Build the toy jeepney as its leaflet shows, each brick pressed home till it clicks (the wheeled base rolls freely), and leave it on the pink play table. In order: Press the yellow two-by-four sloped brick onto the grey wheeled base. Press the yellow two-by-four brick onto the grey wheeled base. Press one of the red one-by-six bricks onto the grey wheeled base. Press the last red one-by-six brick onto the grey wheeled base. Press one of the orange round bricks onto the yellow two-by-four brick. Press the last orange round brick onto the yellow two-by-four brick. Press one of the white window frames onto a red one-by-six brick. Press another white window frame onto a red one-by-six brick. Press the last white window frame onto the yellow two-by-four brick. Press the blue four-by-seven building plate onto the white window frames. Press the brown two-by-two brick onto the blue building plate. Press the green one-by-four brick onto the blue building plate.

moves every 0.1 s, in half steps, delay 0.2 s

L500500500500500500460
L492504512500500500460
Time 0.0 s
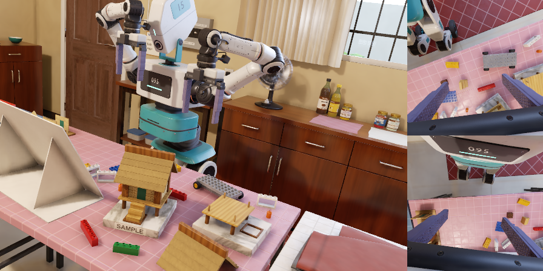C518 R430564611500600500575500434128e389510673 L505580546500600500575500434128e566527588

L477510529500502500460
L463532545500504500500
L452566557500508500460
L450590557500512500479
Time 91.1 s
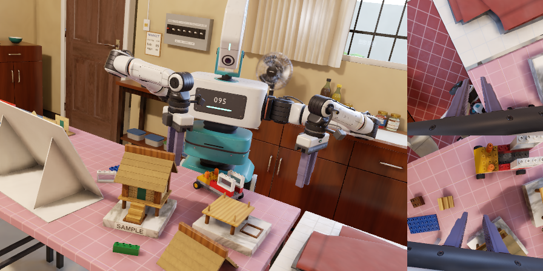C518 R481614520500600500547499412036e424546570 L596617514500600500430500429028e654571555

R378514512502524500500e440514562
R378518512502522500500
R382522511500518502500
R392528511500514502500
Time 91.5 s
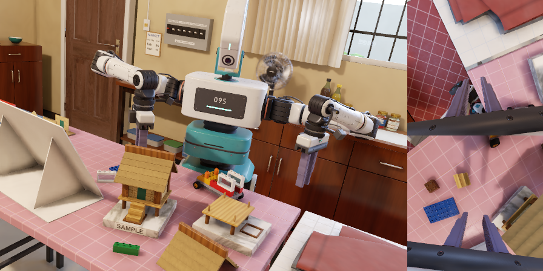C518 R453617523501600500529500404036e409550584 L596617514500600500430500429028e654571555

R408532509500508502500
R442534506500504502500
R474532501
R492518500
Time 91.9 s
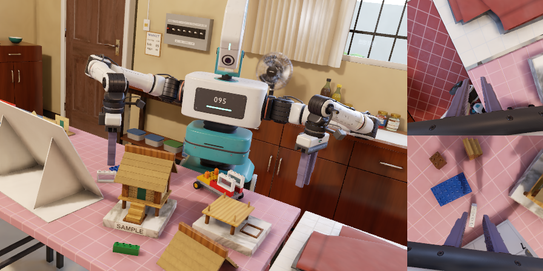C518 R434624525501600500522500403036e402557593 L596617514500600500430500429028e654571555

hold
hold
hold
R500514498
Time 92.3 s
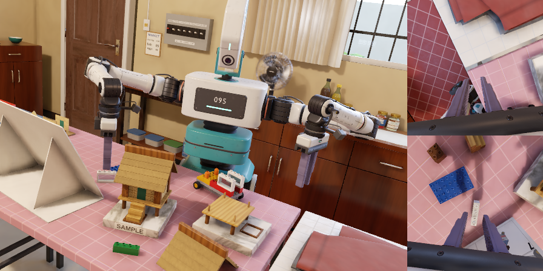C518 R432626525500600500522500402036e402558594 L596617514500600500430500429028e654571555

R500528500500498500500
R500530500
R500524500
R500520500e502498496
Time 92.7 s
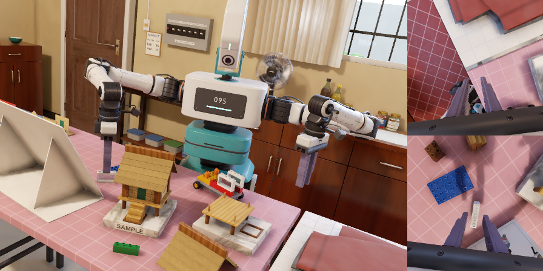C518 R432631524500600500523500403036e402559593 L596617514500600500430500429028e654571555

R500520500
R502520500
R500520500
R498514498
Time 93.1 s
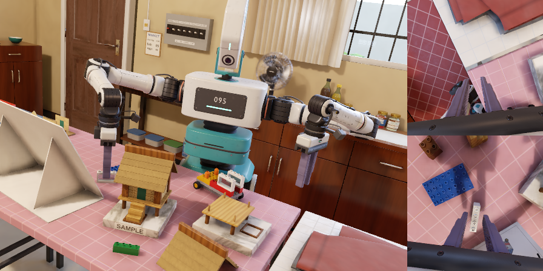C518 R433636525500600500523500403036e402560593 L596617514500600500430500429028e654571555

R500510500
R500506500
R500502500
hold
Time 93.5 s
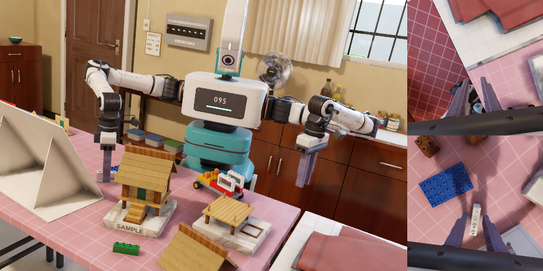C518 R433638524500600500523500403036e402561593 L596617514500600500430500429028e654571555

hold
R500500500500500500464
hold
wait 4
R504484500
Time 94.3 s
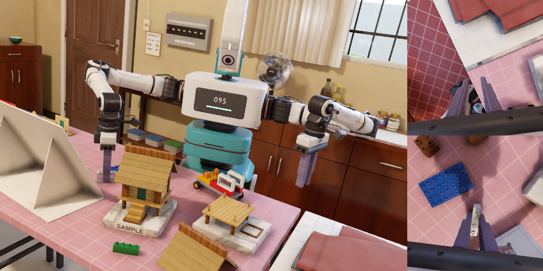C518 R433638524500600500523500403015e402561593 L596617514500600500430500429028e654571555

R512456500
R538440501500496500500
R576440506500490500500
R602450509500484500500
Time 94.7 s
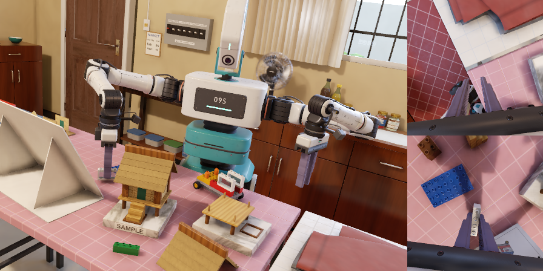C518 R435632524500600499523499403015e403558592 L596617514500600500430500429028e654571555

R612460509502478500500e535466455
R616468507502476500500e543466449
R618474507500476498500e548472447
R618478509500474498500e552476447
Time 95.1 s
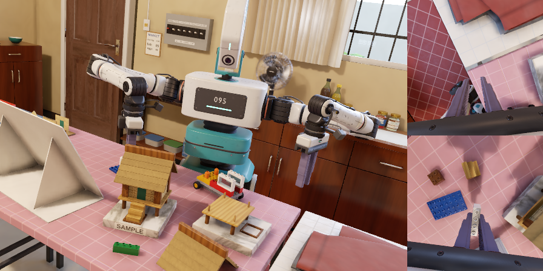C518 R457621526499600500537500407015e411551582 L596617514500600500430500429028e654571555

R618480509500474498500e560476446
R618484509500474498500e566480446
R618486509500474498500e574482448
R618490509500476498500
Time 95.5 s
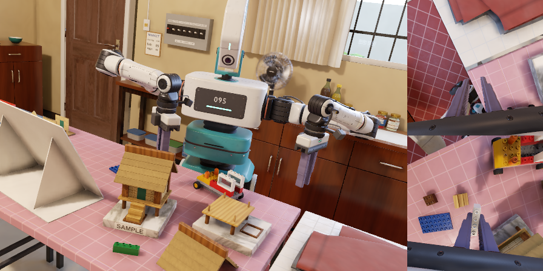C518 R487616529499600499556500417015e424545570 L596617514500600500430500429028e654571555

R620492507500478500500
R614498507500484498500
R604504509498490498500
R578512506498494498500
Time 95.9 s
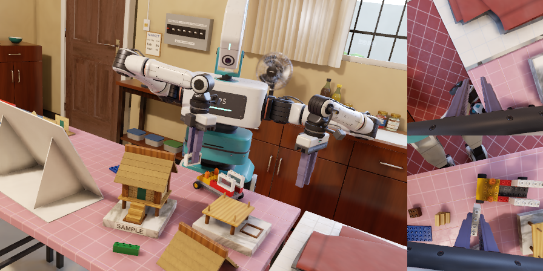C518 R513614531499600500569501428015e444543559 L596617514500600500430500429028e654571555

R542520503
R516520500
hold
hold
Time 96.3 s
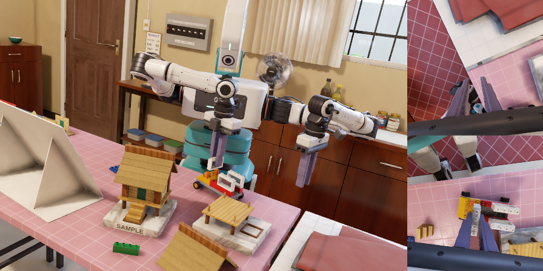C518 R524617532500600499571500429015e453544556 L596617514500600500430500429028e654571555

hold
R502504496
R504510494
R502516496
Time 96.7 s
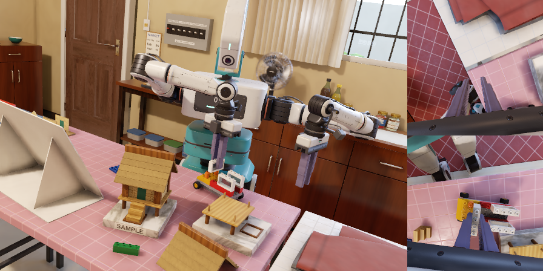C518 R525618532500600499571499429015e453545555 L596617514500600500430500429028e654571555

R500520500500498500500e502502498
R500518502
R500514502
R498510502
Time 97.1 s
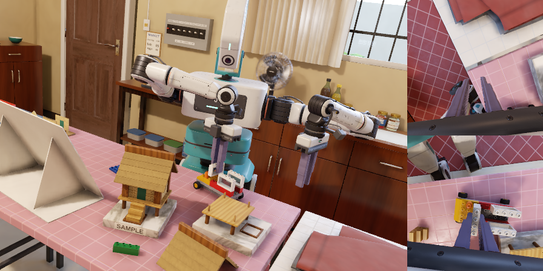C518 R525622532500600499571500430015e454545555 L596617514500600500430500429028e654571555

R498506500
hold
R500500500
hold
